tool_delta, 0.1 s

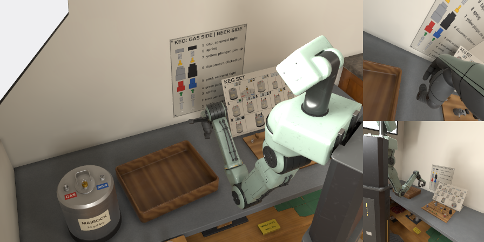R 81 1198 1349, -1 100 1, -5 -1 100, 5, tips 22 39 128, 24 74 131, 8 52 89, -13 49 80. Base. Camera 2115, -2 64 77, 100 3 0

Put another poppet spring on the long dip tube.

R452518512500500501501t500500500i500500500m500500500r500500499 B500500500
